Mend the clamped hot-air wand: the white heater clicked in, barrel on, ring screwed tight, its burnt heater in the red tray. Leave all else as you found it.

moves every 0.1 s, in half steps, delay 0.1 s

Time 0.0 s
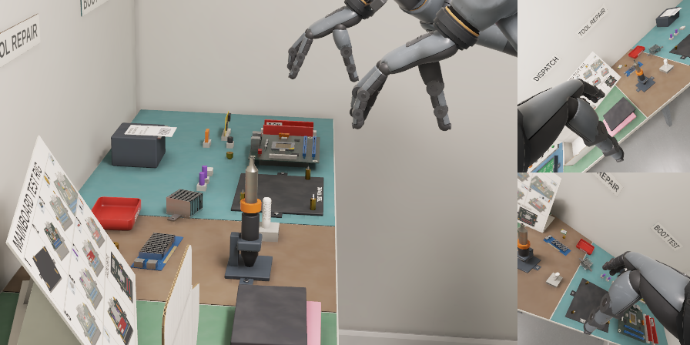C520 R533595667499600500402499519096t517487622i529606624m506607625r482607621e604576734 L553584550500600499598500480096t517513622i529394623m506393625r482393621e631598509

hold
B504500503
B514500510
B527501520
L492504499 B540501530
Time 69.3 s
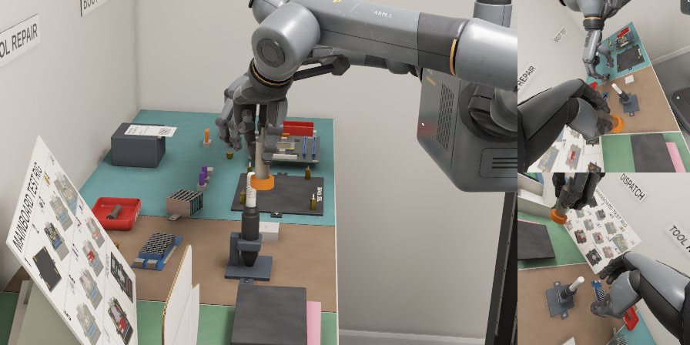C520 R498614620495600499418495443048t517515624i526579624m506579624r487540566e524591722 L505603569500600500533500406012t516468623i525439624m506440624r486457556e591557511

R485484601501520496500 L491502584e459476517
R486484599501520496500 L494504583
R486484599501520498500 L494504583
R486482599501520498500 L493502585
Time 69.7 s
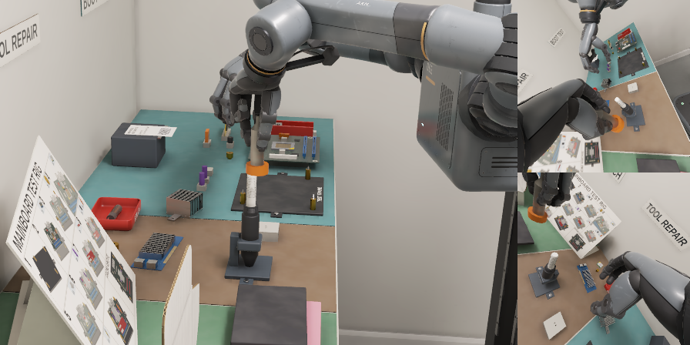C520 R495610643497600499410497456048t517515624i526579624m506579624r487540566e536589738 L503604587500600499533499406012t516468623i525439624m506440624r486457556e582552515

R486482599501520498500 L492504583
R486484599501520496500 L492508576e454478530
R486484599501518496500 L496514550e470484523
R486484599501518498500 L499518519
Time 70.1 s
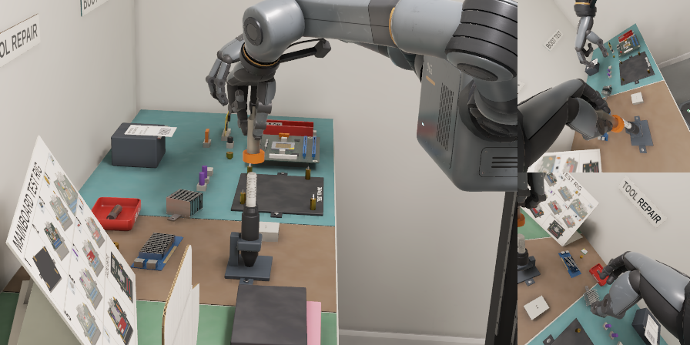C520 R491606665499600499405498470048t517515624i526579624m506579624r487540566e553582751 L501605605501600499533499406012t516468623i525439624m506440624r486457556e571548521

R487482598501520498500 L501512503
R489482592501518498500
R493490557503512499500
hold
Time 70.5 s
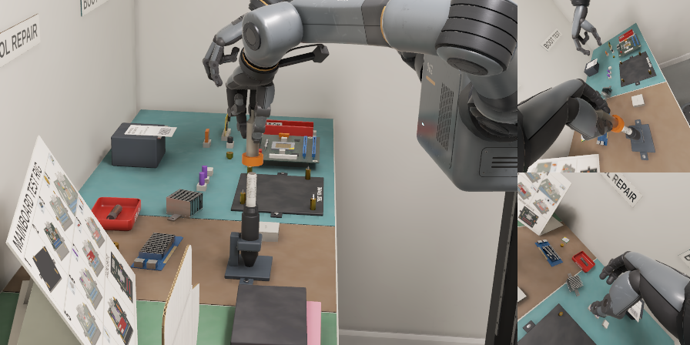C520 R488603686500600499401500484048t517515624i526579624m506579624r487540566e571570756 L501608608500600500533500406012t516468623i525439624m506440624r486457556e569548522

R497500501500500500500
hold
hold
Lt504476491
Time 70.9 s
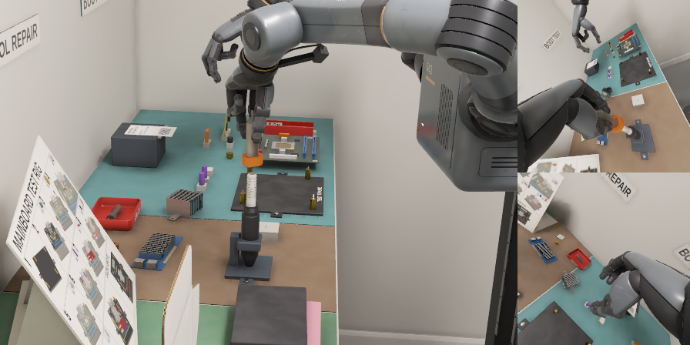C520 R488602689500600500401500485048t517515624i526579624m506579624r487540566e573568756 L501608608500600500533500406012t516468623i525439624m506440624r486457556e569548522

hold
hold
hold
L501506498
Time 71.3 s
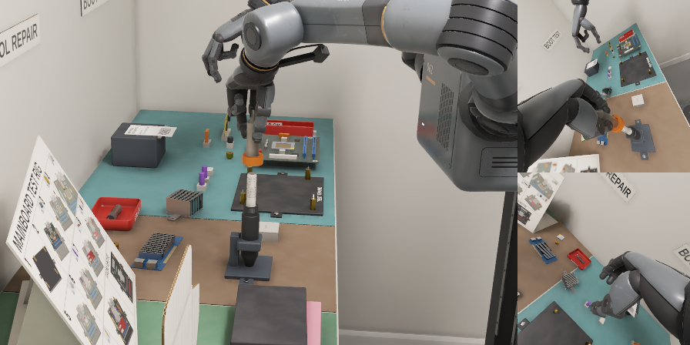C520 R488602689500600500401500485048t517515624i526579624m506579624r487540566e573568756 L501608608500600500533500406012t517468623i525439624m506440624r486457556e569548522

L503510497502500501500
L503512497
L503514497502500501500
L503514499
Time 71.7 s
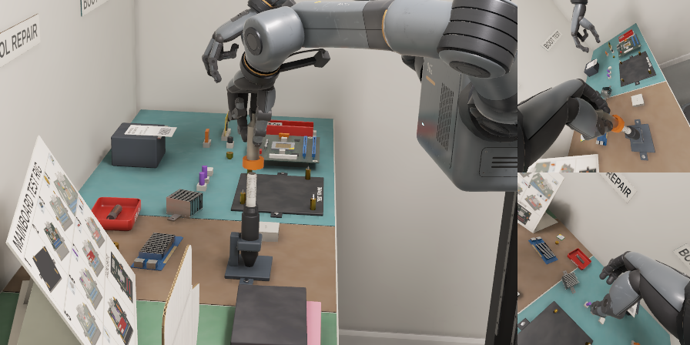C520 R488602689500600500401500485048t517515624i526579624m506579624r487540566e573568756 L501610607500600501533501406012t517468623i525439624m506440624r486457556e570548521

L501514498
L500516500
L500516500
L502516501
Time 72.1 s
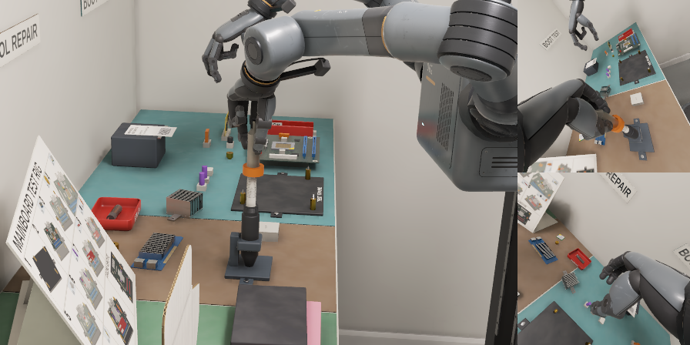C520 R488602689500600500401500485048t517515624i526579624m506579624r487540566e573568756 L501613607499600501533501406012t517468623i525439624m506440624r486457556e569549521

L500514500
hold
hold
hold
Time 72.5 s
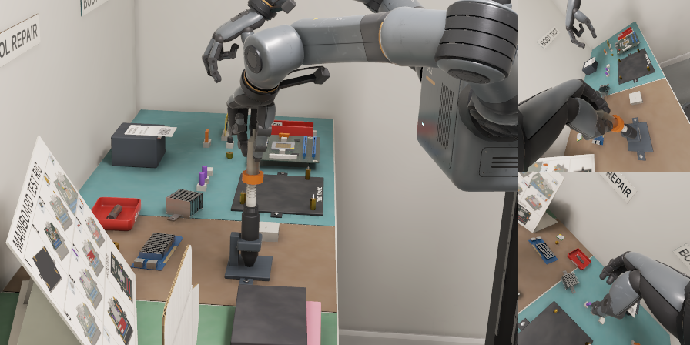C520 R488602689500600500401500485048t517515624i526579624m506579624r487540566e573568756 L501616607500600501533501406012t517468623i525439624m506440624r486457556e569550521

L503512499
L501524498
L500532500e493502502
L500536500e492500503
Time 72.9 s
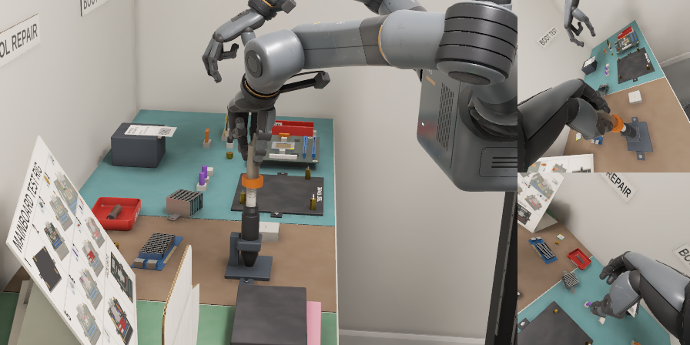C520 R488602689500600500401500485048t517515624i526579624m506579624r487540566e573568756 L502618607499600501533501406012t517468623i525439624m506440624r486457556e568551521

L500532500
L503526499
L503520499499500502500
L501518498
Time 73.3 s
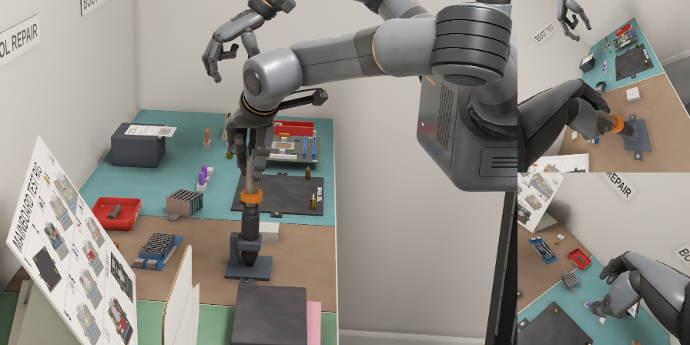C520 R488602689500600500401500485048t517515624i526579624m506579624r487540566e573568756 L501625607500600501533501406012t517468623i525439624m506440624r486457556e567551521

L501516498
L501514498
L501508498
hold
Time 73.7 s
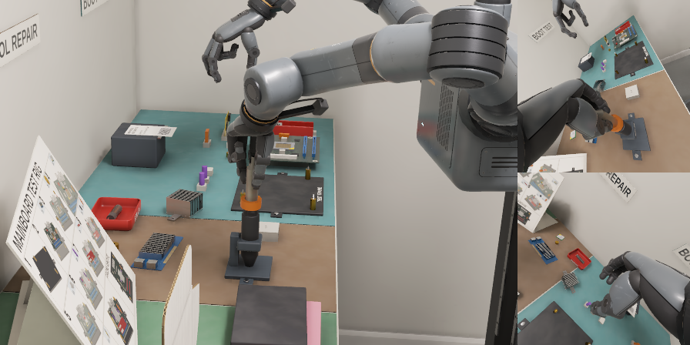C520 R488602689500600500401500485048t517515624i526579624m506579624r487540566e573568756 L501629607499600501533501406012t517468623i525439624m506440624r486457556e566552521

hold
Lt502488497i500507498m500506498
Lt500501500i500501500m500501500
Li500499500m500499500
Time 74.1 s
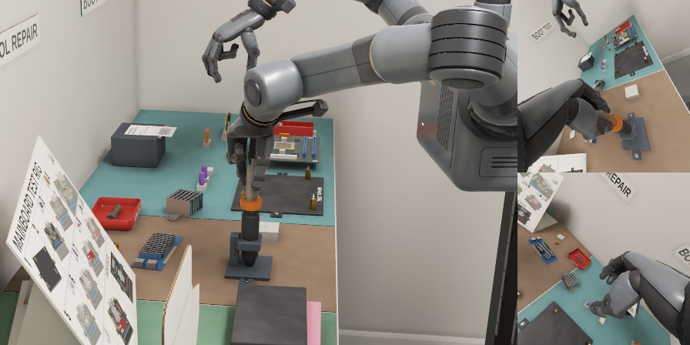C520 R488602689500600500401500485048t517515624i526579624m506579624r487540566e573568756 L501629607499600501533501406013t517469624i525439625m506439625r486457556e566552521

L500504500501498496500t500501500i500499500m500498500
L498514499507490488500t500501500i500498500
L494522498510482478500t500502500i500498500m500498500
L493528497514478469500t500508499i501491499m500492499r500502504
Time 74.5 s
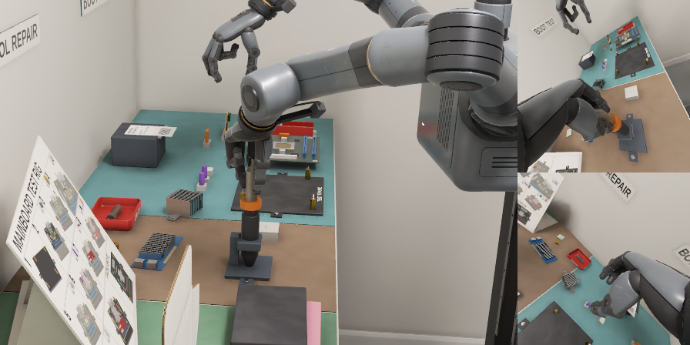C520 R488602689500600500401500485048t517515624i526579624m506579624r487540566e573568756 L501631607505600504538502408018t517471624i525436625m506437625r486457556e565553521

L490532498517474466500t500512500i501487500m500484499r500503506
L492532499517474468500t500511500m500487500r500502507e479520505
L494526500513478473500m500493500r500501506
L496514499508488484500r500500505
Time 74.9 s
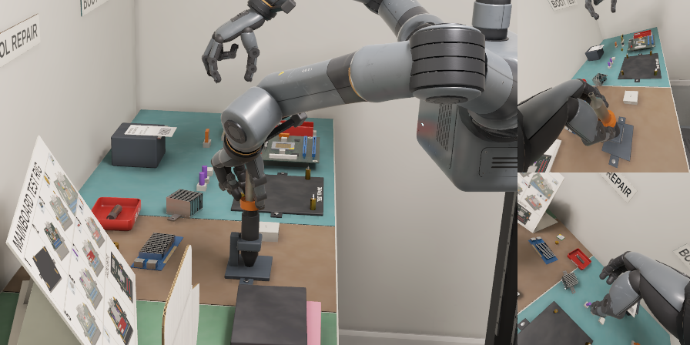C520 R488602689500600500401500485048t517515624i526579624m506579624r487540566e573568756 L500637607527594519555501416042t517482624i526424625m506422624r487460563e560558522

Li500499500
L500500500
hold
hold
hold
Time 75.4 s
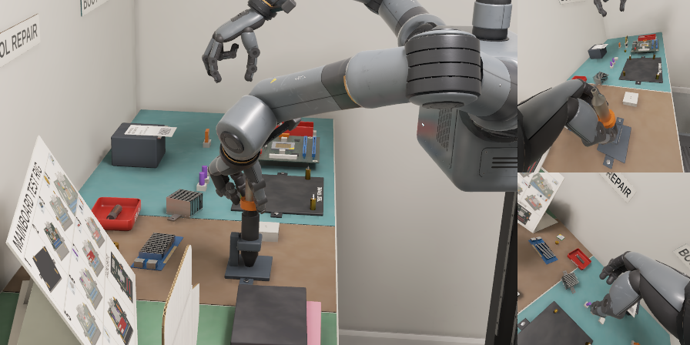C520 R488602689500600500401500485048t517515624i526579624m506579624r487540566e573568756 L500638607531593522558500418045t516484624i526423625m506422624r487460566e559560522

Lt500495500i499506500m500504500
hold
Lt500495500i499506500m500504500
Lt500496500i499506500m500504501
Lt500496500i499506500m500504501
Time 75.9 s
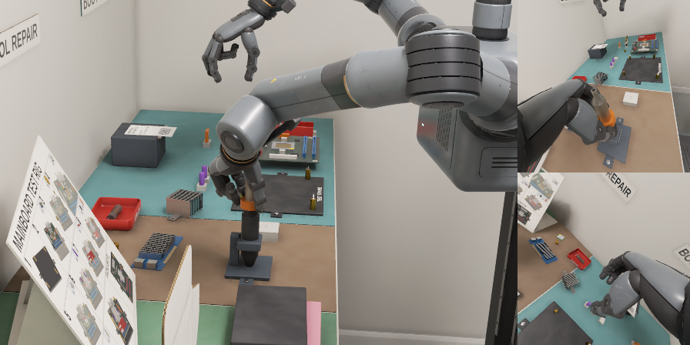C520 R488602689500600500401500485048t517515624i526579624m506579624r487540566e573568756 L500638607531593522558500418036t516480624i526429625m506426624r487460566e559559522

Lt500501500i500501500m500505500
L500500500500502500500m500506500
Lm500506499
L501500498500504500500t501493499i499506499m500502499
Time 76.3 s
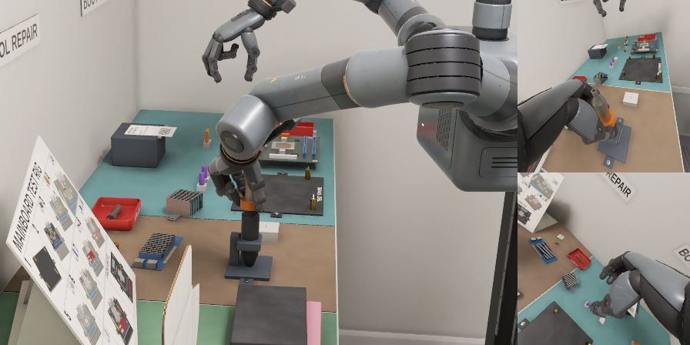C520 R488602689500600500401500485048t517515624i526579624m506579624r487540566e573568756 L500638607531593522557500418033t516480624i526430625m506431625r487460566e559560522

L501500498500510500500t501483497i499510498m500505498r500500497
L502500501498524499500t502477494i499513496m500509496
L501500503498538499500t502476493i499515496m500511496r500500497
L500502504500558500500r500500497e453528527
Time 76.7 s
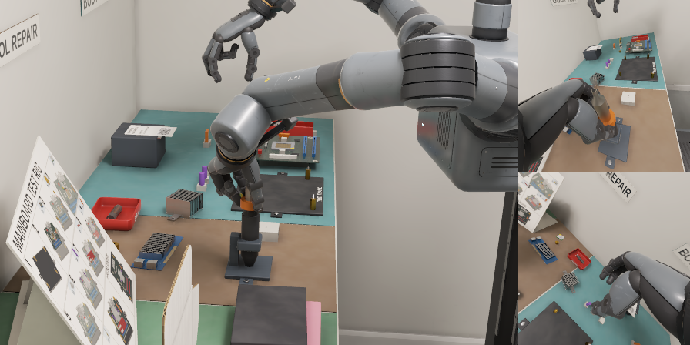C520 R488602689500600500401500485048t517515624i526579624m506579624r487540566e573568756 L500638607533593518549500413029t516477623i526431625m506431625r487460564e557562523

L500502504500576500500r500500497
L502502507498590499500r500500497e427536562
L503502508498600499500t503480495i499514497m500510497r500500497
L506502507500606500500t503477494i499515496m500511496e431530587
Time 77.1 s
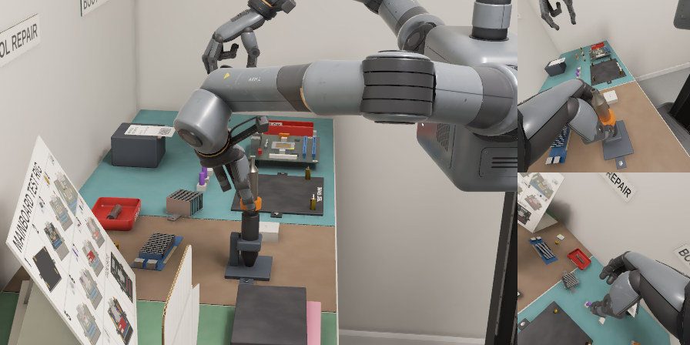C520 R488602689500600500401500485048t517515624i526579624m506579624r487540566e573568756 L500638608537593499497500400029t516477623i525431625m506432624r487460561e544569532

L509502505498606499500m500510496r500499498e442520591
L509502504498608499500i499514496r500499498e452512593
L509502504498608499500e464512585
L510502502497606501500e476506568
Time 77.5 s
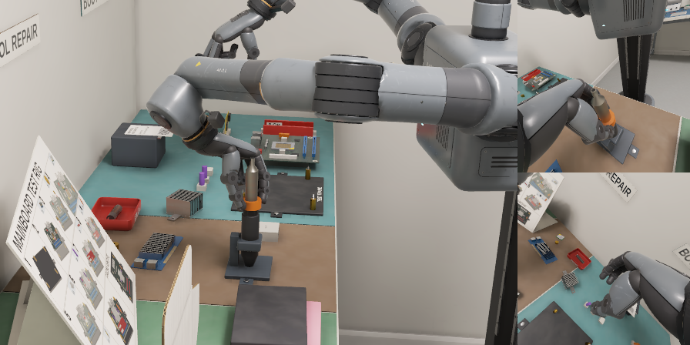C520 R488602689500600500401500485048t517515624i526579624m506579624r487540566e573568756 L500638608525593473426500433029t516478623i525432625m506433624r487459558e531574551

L511502500499606502500r500499499e487472563
L511502500499608502500e497436565
L509500499497608501500e510412564
L508500497497606501500e519412550
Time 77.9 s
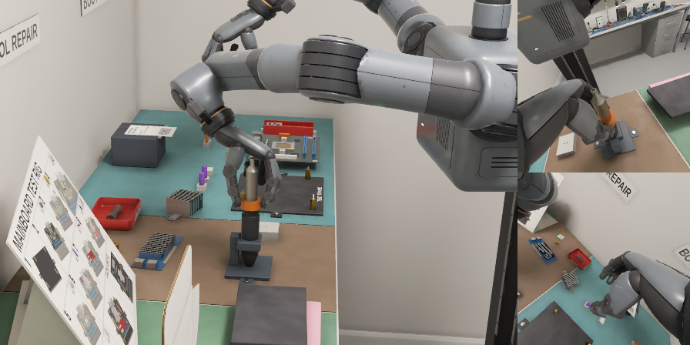C520 R488602689500600500401500485048t517515624i526579624m506579624r487540566e573568756 L500639608497593463400500507029t517478624i525432625m506433624r487458557e528568565

L507500494499606502500e522432521
L505500493500606500500e521452491
L503500493500606500500e521460472
L503500493501608503500e525464456
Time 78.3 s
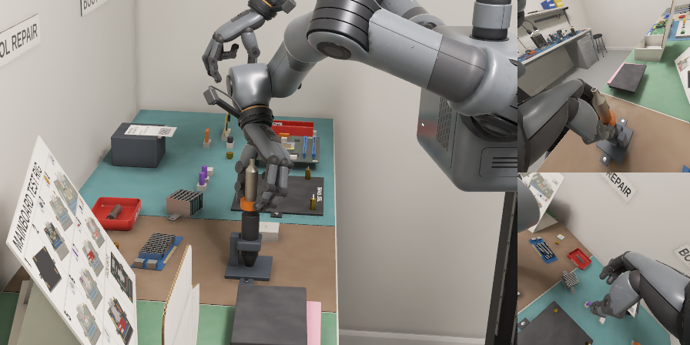C520 R488602689500600500401500485048t517515624i526579624m506579624r487540566e573568756 L501639607472593476435500576029t517478624i525432625m506433624r486458556e532554571

L500500494501604503500e528468442
L500500496500588500500
L499500497500568500500
L500500500500538500500
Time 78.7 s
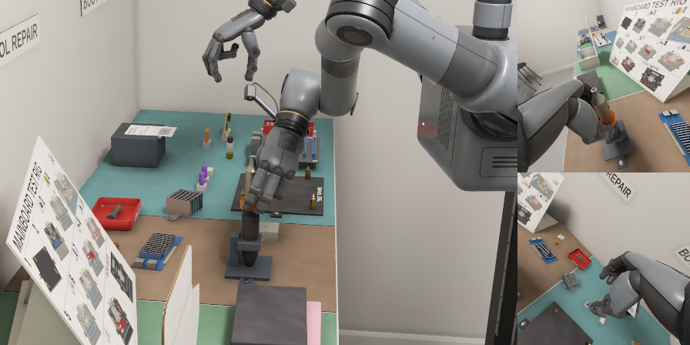C520 R488602688500600500401500485048t517515624i526579624m506579624r487540566e573568756 L501639607462593502505500600029t517477624i525432625m506433624r486458556e537547560

L500500500500512500500
hold
L501500503
Lt501482495i499511497m500506498
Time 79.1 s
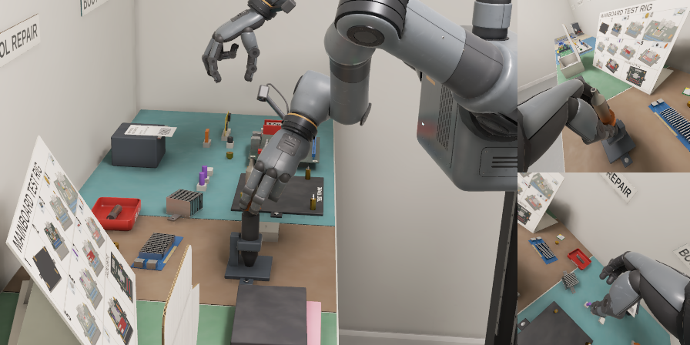C520 R488602689500600500401500485048t517515624i526579624m506579624r487540566e573568756 L501639607464593509522500598029t517477624i525432625m506433624r486458556e540546555

L499500502t500494499i500504499m500502499
Lt500501500i500499500m500499500
L499500502500498500500t500502500
L500500500500496500500t500502500i500499500m500499500
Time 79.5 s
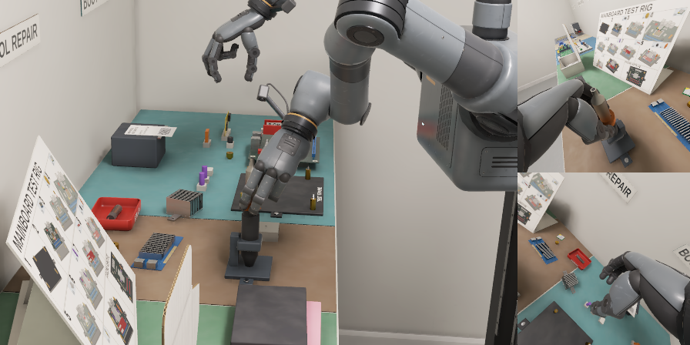C520 R488602689500600500401500485048t517515624i526579624m506579624r487540566e573568756 L501639607463593509522500598031t516478624i526430625m506431624r486458556e539546555

L500500500500490500500t500502500i500499500m500499500
L499500502500480500500t500505500i501494500m500495500r500501502
L500500504500464500500t500506500i501493500m500492500r500501505
L500500504500444500500t500503500m500494500r500501505
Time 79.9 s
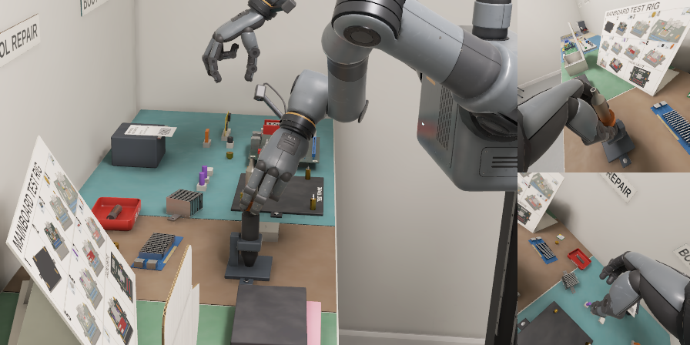C520 R488602689500600500401500485048t517515624i526579624m506579624r487540566e573568756 L501639607463593506514500599036t516481624i526428625m506429624r487458557e538546557

L499500504500418500500r500501506e475520555
L498500506500398500500i500500499r500501505
L499500508501390498500r500501504e475534548
L498502506501388498500e480534535
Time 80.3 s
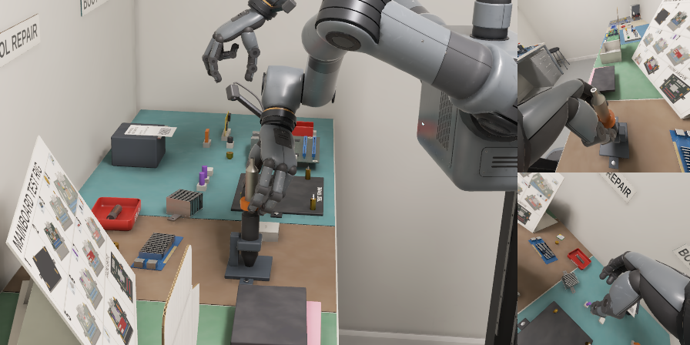C520 R488602689500600500401500485048t517515624i526579624m506579624r487540566e573568756 L501639607465592484457499590045t516484624i526422625m506423624r487460564e533551568

L495502502500388500500r500500501
L493500502500388500500e488532504
L494500500501388498500r500500501
L492500499500388500500e498518471
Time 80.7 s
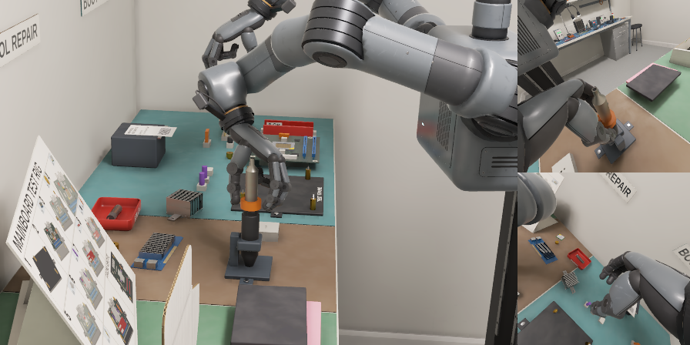C520 R488602689500600500401500485048t517515624i526579624m506579624r487540566e573568756 L501639608490593464404500526045t516484624i526423624m506423624r487460566e529558572

L493500497502388501500e503510452
L493500495502388501500e509526416
L494502493502388501500e520550379
R501500498 L495502490502388501500e539556363
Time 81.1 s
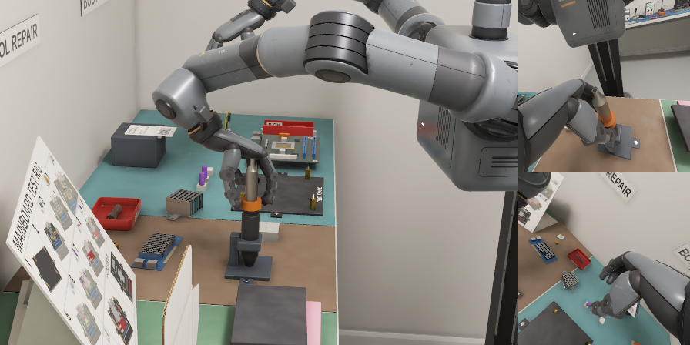C520 R488602689500600500401500485048t517515624i526579624m506579624r487540566e573568756 L500639609521593468417500445045t516484624i526423624m506423624r487460567e530563561

L494500487502386501500e559524373
L496498488500386500500e573502387
L501498492499388502500
L503498493501392503500
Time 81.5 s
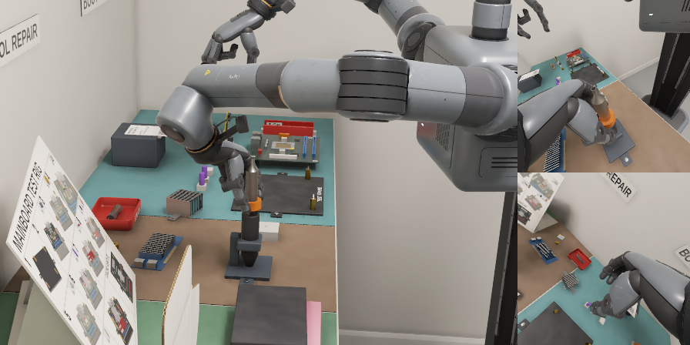C520 R488602688500600500401500485048t517515624i526579624m506579624r487540566e573568756 L500639607538592494487499401045t516484624i526423624m506423624r487460567e541569535

L503498493503408503500
L502498494501430503500
L503498499501462503500e533470487
L502500501501488503500
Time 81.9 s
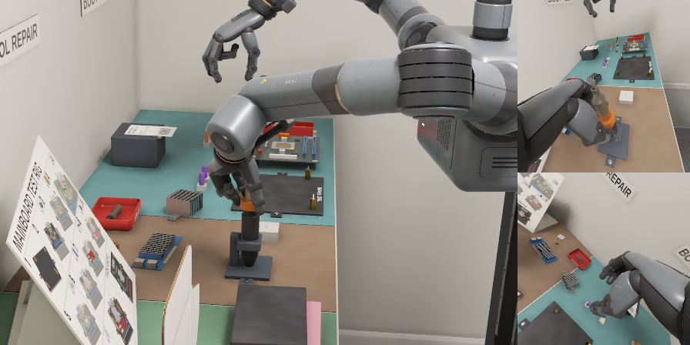C520 R488602688500600500401500485048t517515624i526579624m506579624r487540566e573568756 L500639607533592520553499415045t516484624i526423624m506423624r487460567e558563522

hold
hold
Lt501497500i500502500m500502500
Lt501495500i500504500m500505500
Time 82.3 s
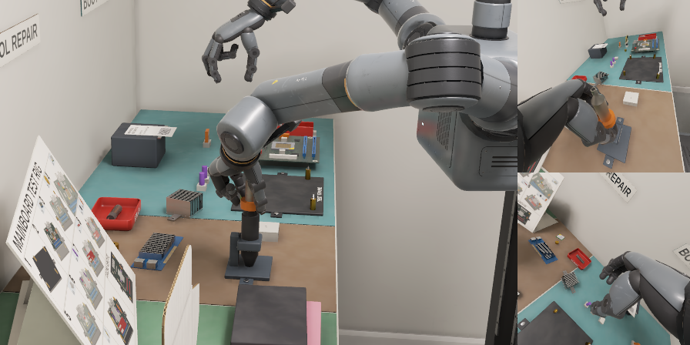C520 R488602689500600500401500485048t517515624i526579624m506579624r487540566e573568756 L500639607531593522558500418045t516484624i526423624m506423624r487460567e559561521

Li500504500
Lt500496500i500504500m500505500
Lt500496500i500504500m500505500
Lt500496500i500504500m500505500
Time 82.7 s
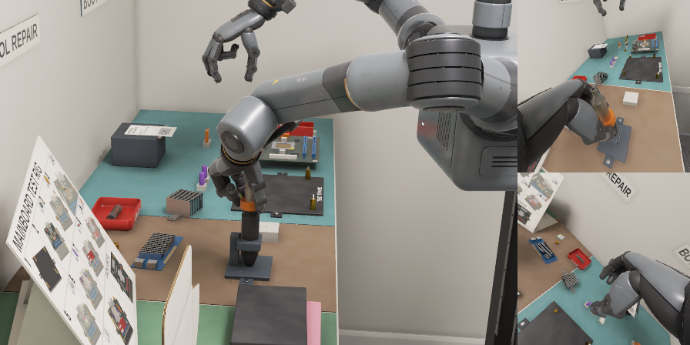C520 R488602689500600500401500485048t517515624i526579624m506579624r487540566e573568756 L500639607531593522558500418036t517479624i526427624m506428624r487460567e559561521

L500498500500502500500t500499500i500504500m500505500
Lt500496499i500501500m500502499
L502500501500504500500t501487497i500505499m500505498r500500498
L502500501500510500500t502478494i499509498m500509496r500500497
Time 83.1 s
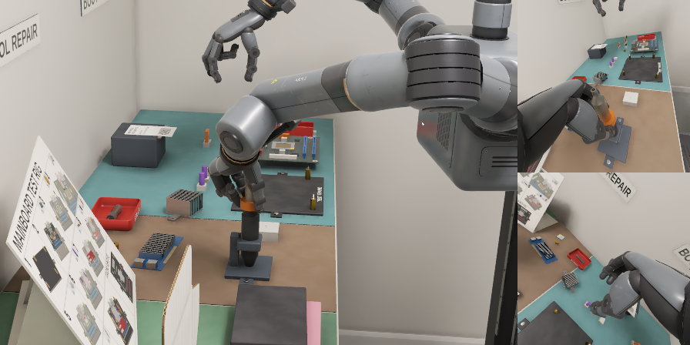C520 R488602689500600500401500485048t517515624i526579624m506579624r487540566e573568756 L500639607531593521557500418032t517478624i526429625m506431625r487460567e559561521

L499500502500524500500t502477493i499510497m500510496
L499500502500538500500t502477493i499511497m500511496r500500497
L499500504498558499500t502478494r500500497
L500500506498576499500r500500497e435534546
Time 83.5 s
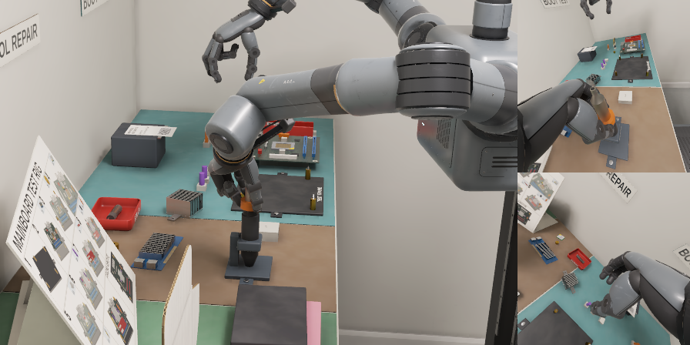C520 R488602689500600500401500485048t517515624i526579624m506579624r487540566e573568756 L500639607534593516542500409028t517475623i526430624m506431624r487460564e555564523

L502500507498590499500r500500497
L503500508500600500500e425530579
L505500508501606498500r500499497
L508500507498608499500e438520596
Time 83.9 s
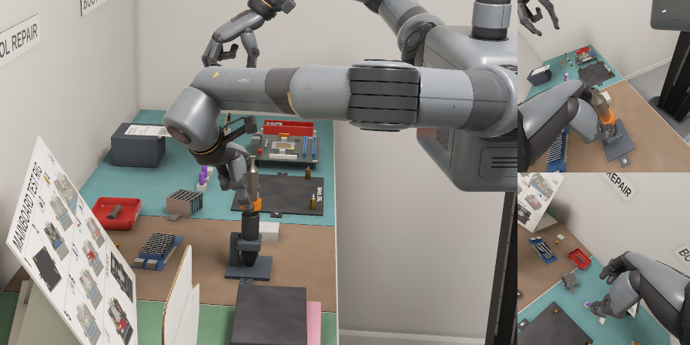C520 R488602689500600500401500485048t517515624i526579624m506579624r487540566e573568756 L500639607536593492478500403028t517476623i526430624m506431624r487460560e540572535

L511500506498606499500e453512591
L511500504497606501500i499510498r500499499e465508581
L511500504497608501500e476504570
L512500502497608501500e486472565
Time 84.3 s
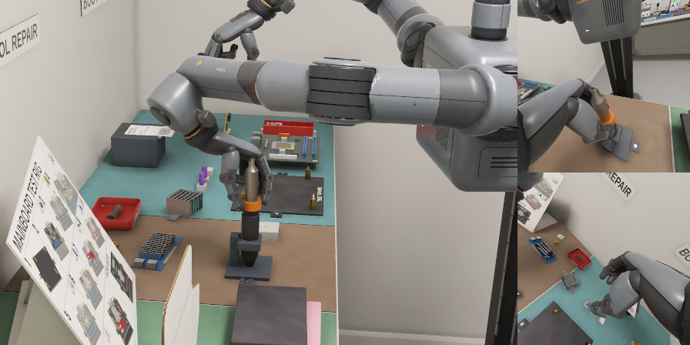C520 R488603689500600500401500485048t517515624i526579624m506579624r487540566e573568756 L500639608519593469414500448028t517476623i526431624m506432624r487459558e529575554

L512500502497606501500t502476493m500510497r500499499e497434565
L511498500497606501500e510408564
L510498497499608502500e519406550
L508498495499608502500e521432519
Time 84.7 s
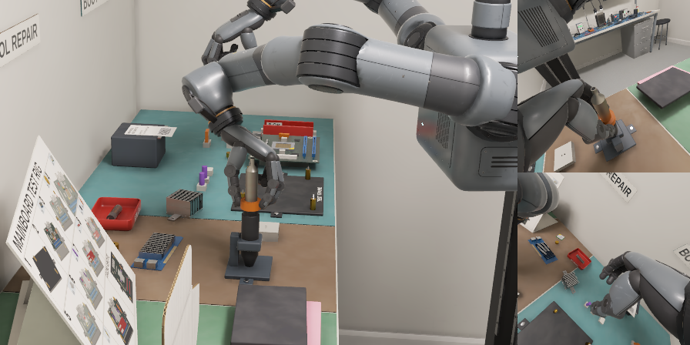C520 R488603689500600500401500485048t517515624i526579624m506579624r487540566e573568756 L500639608490593464403500526028t517476623i526431624m506432624r486458557e528564569

L507498494499606502500e519454488
L505498493500606500500e520464469
L503498493499606502500e524466454
L503498493499604502500e528468442
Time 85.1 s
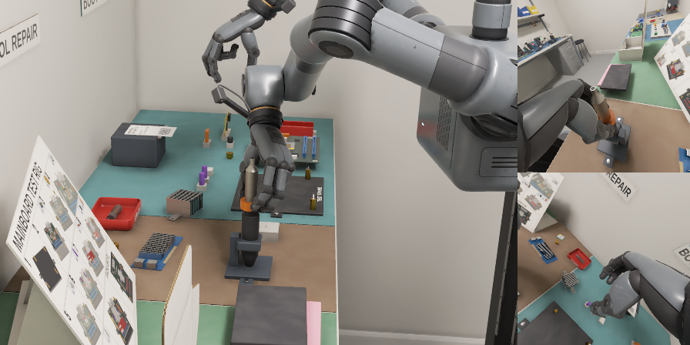C520 R488602689500600500401500485048t517515624i526579624m506579624r487540566e573568756 L501639607468593482452500588028t517476623i526431624m506432624r486457556e532553568

L502498494500590500500e530474443
L501498496500568500500
L501498498502538501500
hold
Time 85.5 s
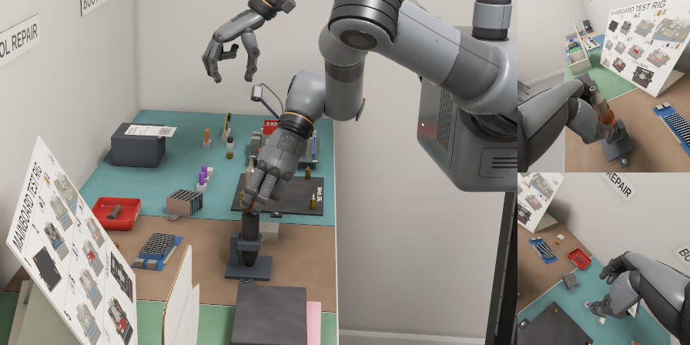C520 R488602689500600500401500485048t517515624i526579624m506579624r487540566e573568756 L501639607463593506517500599028t517476623i526431624m506432624r486457556e538547557

hold
hold
L502498501500500500500
Lt501488498i500505499m500506499
